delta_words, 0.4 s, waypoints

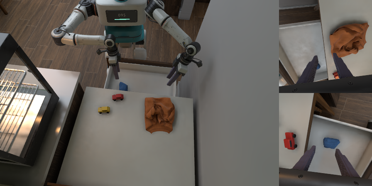R -138 1051 751, 10 96 -24, 1 24 97, 66. L 198 949 633, -35 93 -14, -8 -17 -98, 50. Base. Camera 1829, 1 87 50, 100 -1 0

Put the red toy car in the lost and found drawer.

R right 8 up 63 near 56 tipaway 8 ccw 3 tipleft 2 L right 0 B500500500
